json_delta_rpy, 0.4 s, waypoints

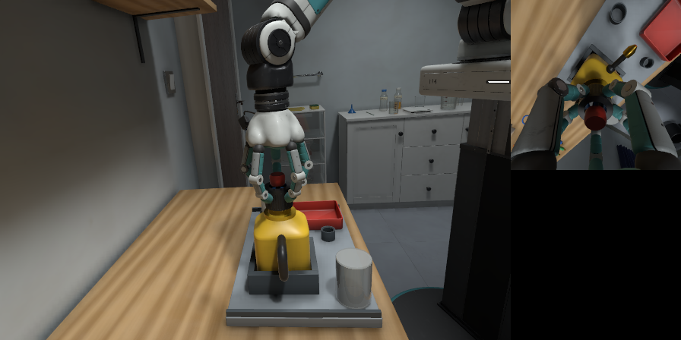R 670 166 206, 0 0 -100, -84 55 0, 45, tips 0 -30 145, 28 -9 146, 17 25 146, -18 26 146, -30 -10 146. Camera 803 677 415, -17 -94 -30, -97 21 -9

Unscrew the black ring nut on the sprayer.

{"arm": {"position": {"x": 0.0, "y": 0.2, "z": 0.5}, "rotation": {"roll": 0.0, "pitch": -0.2, "yaw": 27.8}, "grip": 0.19, "thumb": {"thumb_x": 0.0, "thumb_y": 25.5, "thumb_z": -14.6}, "index": {"index_x": -34.0, "index_y": 10.7, "index_z": -22.4}, "middle": {"middle_x": -21.4, "middle_y": -29.1, "middle_z": -22.0}, "ring": {"ring_x": 21.4, "ring_y": -33.0, "ring_z": -24.0}, "little": {"little_x": 36.1, "little_y": 14.9, "little_z": -24.0}}}
